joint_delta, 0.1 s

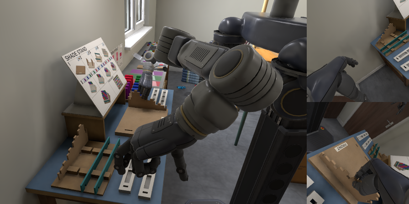R joints 83 74 -98 63 117 -80 -120, 408 -458 105, 20 -1 -98, 0 100 -1, 0, tips 17 37 124, 20 53 126, 2 50 123, -10 40 63, -19 34 60. L joints -24 103 75 117 -71 -106 -100, 401 328 346, 0 0 -100, -98 21 0, 96, tips 15 12 123, 23 -106 124, 6 -106 125, -10 -41 66, -21 -39 60. Torso joints 624. Base. Camera 425 604 644, -6 -88 -47, -100 4 5

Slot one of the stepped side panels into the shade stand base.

R501493503490503496488500t502529486i500482492m502490494r500500500l501500500 Lt500500500i499500500m500500500r500500500l500501500 B500500500
